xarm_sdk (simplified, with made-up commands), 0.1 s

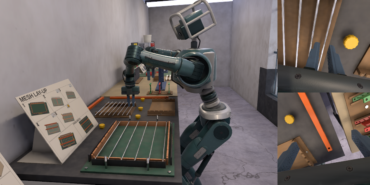R 329 -339 160, -1 -1 -100, -19 -98 1, 110. L 427 22 41, 0 0 -100, -100 1 0, 18. Base. Camera 146 1391 436, 16 -96 -22, -99 -15 -5
right.set_servo_cartesian([329.1, -339.3, 160.0, 179.6, 0.3, -11.1])
right.set_gripper_position(850)
left.set_servo_cartesian([426.9, 22.3, 41.1, -179.9, -0.1, -90.3])
left.set_gripper_position(136)
base.move(0.0, 0.0, 0.0)

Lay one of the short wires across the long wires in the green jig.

right.set_servo_cartesian([329.2, -339.1, 160.4, 179.6, 0.3, -11.1])
left.set_servo_cartesian([426.9, 22.3, 23.1, -179.9, -0.1, -90.3])
base.move(-0.1, 0.0, 0.0)
